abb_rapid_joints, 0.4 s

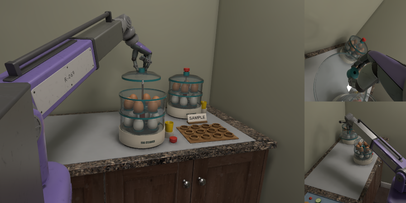R joints 30 107 235 -24 -78 41, 692 -446 290, 0 0 -100, 31 -95 0, 25, tips 15 26 121, 24 67 123, 6 67 123, -8 29 65, -17 31 57. Torso joints 698. Base. Camera -388 -167 440, 92 -29 -27, -29 -96 3
MoveAbsJ [30.1,106.7,234.7,-24.4,-78.4,40.8], vmax, fine, tool0;
g_MoveTo 25.4;
Set_thumb [15.0,26.4,121.3];
Set_index [24.1,66.9,122.7];
Set_middle [6.1,66.6,122.5];
Set_ring [-7.6,28.7,64.7];
Set_little [-16.9,30.8,56.8];
Set_torso [698.2];
Set_base [0.0,0.0,0.0];

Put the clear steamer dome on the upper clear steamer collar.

MoveAbsJ [33.2,112.1,159.4,-21.9,-81.7,34.8], vmax, fine, tool0;
g_MoveTo 10.4;
Set_thumb [16.9,42.3,116.8];
Set_index [22.8,58.8,120.9];
Set_middle [5.6,59.3,120.3];
Set_ring [-7.8,29.0,63.6];
Set_little [-16.3,30.7,58.0];
